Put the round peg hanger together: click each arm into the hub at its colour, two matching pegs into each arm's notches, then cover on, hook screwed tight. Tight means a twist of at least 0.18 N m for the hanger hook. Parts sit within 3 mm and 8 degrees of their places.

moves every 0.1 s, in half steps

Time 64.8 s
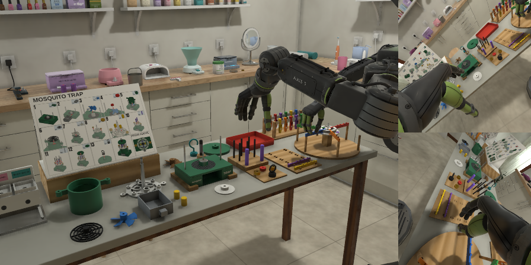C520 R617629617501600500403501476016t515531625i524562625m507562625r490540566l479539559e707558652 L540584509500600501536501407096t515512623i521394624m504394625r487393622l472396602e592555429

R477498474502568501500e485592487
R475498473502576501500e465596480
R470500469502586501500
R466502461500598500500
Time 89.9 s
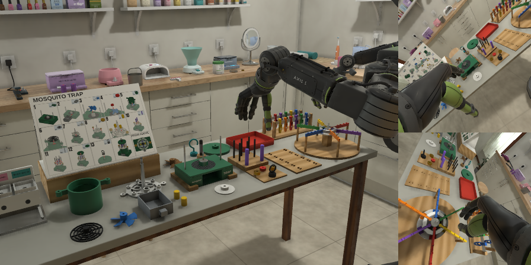C520 R640615663500600500400500493014t515533624i523561625m507562625r490541566l479539560e734546647 L540583509500600501536501407096t515512623i521394624m504394625r487393622l472396602e592555429

hold
B500501501
B503508509
B507521523
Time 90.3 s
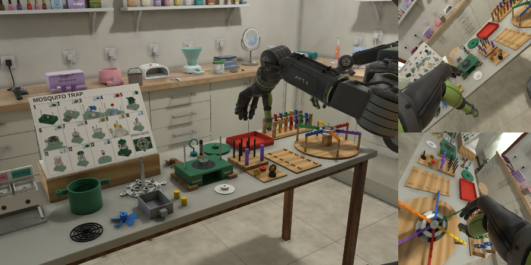C520 R637615662499600500400499492014t515532624i523561625m507562625r490541566l479539560e732546648 L540583507499600500537501407096t515512623i521394624m504394625r487393622l472396602e591555427

B511535538
B514545548
B515549551
B515547549
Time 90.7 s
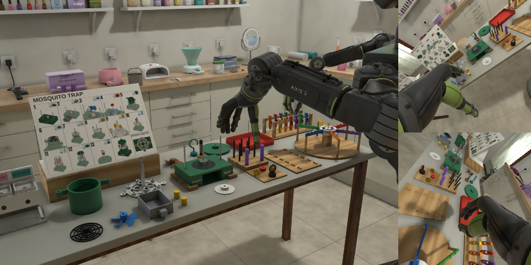C520 R598615645500600500403500477014t515532624i523561625m507562625r490541566l479539560e699546646 L524584478500600501550501414096t515512623i521394624m504394625r487393622l472396602e589555410

B512538541
B508526528
B503511513
hold
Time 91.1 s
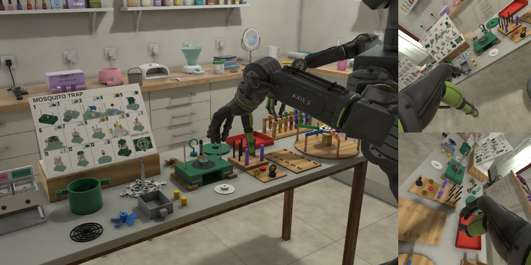C520 R582615636500600500404501471014t515532624i523561625m507562625r490541566l479539560e678546643 L520584464500600501556501417096t515512623i521394624m504394625r487393622l472396602e589555397

hold
hold
hold
hold
